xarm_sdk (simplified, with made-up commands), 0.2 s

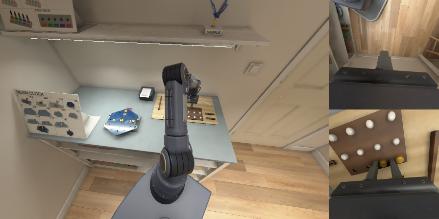R 220 -666 31, 0 0 -100, 95 32 0, 32. L 171 379 252, 1 0 -100, -48 88 0, 0. Base. Head -54 49. Camera 17 -65 686, 39 -53 -75, -81 -59 0
right.set_servo_cartesian([219.7, -666.1, 31.2, -179.9, -0.2, 108.4])
right.set_gripper_position(244)
left.set_servo_cartesian([170.9, 379.0, 251.9, -179.8, 0.3, -151.3])
left.set_gripper_position(0)
base.move(0.0, 0.0, 0.0)
head.move(-53.7, 48.6)

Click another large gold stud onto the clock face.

right.set_servo_cartesian([219.4, -666.2, 31.5, -180.0, 0.0, 108.4])
left.set_servo_cartesian([170.9, 378.9, 251.9, -179.8, 0.3, -151.3])
head.move(-53.6, 48.6)
